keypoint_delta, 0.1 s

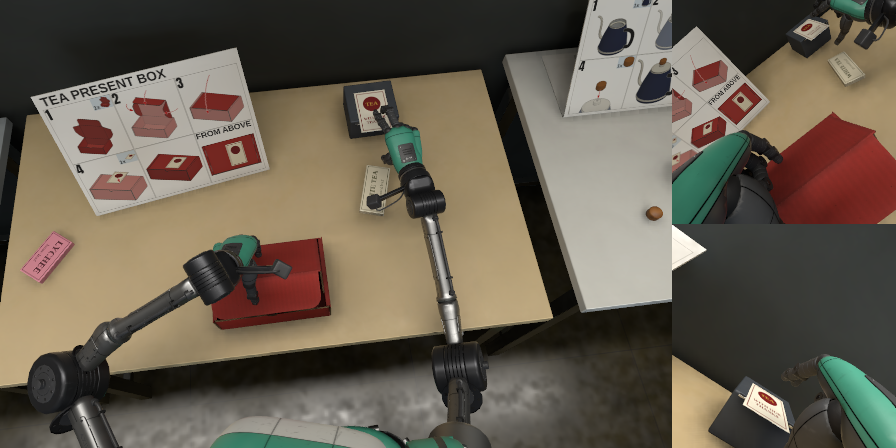R 102 996 644, -24 69 68, -13 -72 68, 93, tips 15 -6 124, 24 101 126, 6 103 125, -10 40 66, -21 39 60. L -154 916 289, 11 98 -17, 3 -18 -98, 56, tips 15 2 125, 15 -95 125, 6 -43 74, -10 -40 65, -22 -39 59. Base. Camera 1898, 0 92 39, 100 0 0

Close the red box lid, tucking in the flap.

R500500500497484514503515485t500514500i500491499m500488500r500500500l500500500 L502515484498507515497497517t500500500i500500500m500500500r500500500l500500500
